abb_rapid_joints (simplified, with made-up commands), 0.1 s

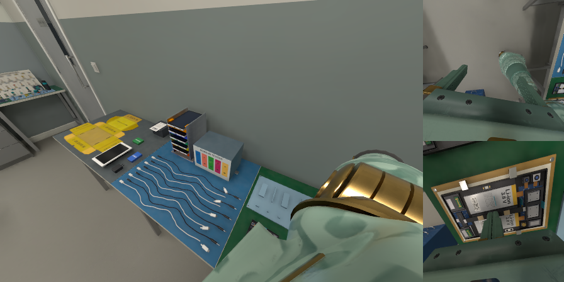R joints -2 75 -108 112 -16 -49 -70, -83 -388 939, 0 0 -100, 34 -94 0, 0. L joints 76 89 -74 128 128 -112 75, 299 398 1288, 0 0 -100, 0 -100 0, 110. Torso joints 606. Base. Camera 81 -53 1656, 62 -48 -62, -62 -79 0
T_ROB_R: MoveAbsJ [-1.6,74.6,-107.6,111.8,-16.2,-48.7,-70.1], v10, fine, tool0;
T_ROB_R: g_MoveTo 0.0;
T_ROB_L: MoveAbsJ [75.8,89.4,-73.6,127.5,127.6,-111.7,74.5], v10, fine, tool0;
T_ROB_L: g_MoveTo 110.0;
Set_torso [606.0];
Set_base [0.0,0.0,0.0];

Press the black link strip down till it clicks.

T_ROB_R: MoveAbsJ [-1.6,73.5,-107.4,110.2,-16.2,-48.2,-69.9], v80, fine, tool0;
Set_base [-0.1,0.1,0.0];
